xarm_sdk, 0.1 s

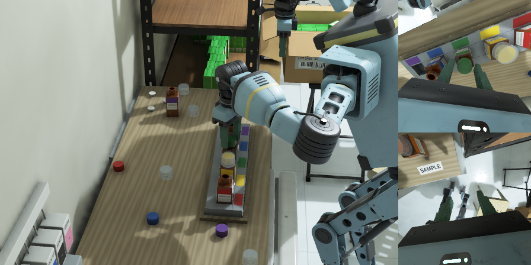R 398 -4 180, -1 0 -100, 50 -86 0, 56. L 275 500 126, 0 0 -100, 5 100 0, 46. Base. Camera -514 1706 1102, 50 -67 -55, -80 -59 -1
right.set_servo_cartesian([398.1, -3.8, 180.0, -180.0, 0.3, 30.2])
right.set_gripper_position(434)
left.set_servo_cartesian([274.8, 499.5, 125.8, 179.9, -0.3, 177.1])
left.set_gripper_position(355)
base.move(0.0, 0.0, 0.0)

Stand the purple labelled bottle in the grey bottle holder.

left.set_servo_cartesian([278.2, 498.3, 144.8, 179.9, -0.3, 177.6])
base.move(-0.1, 0.0, 0.0)
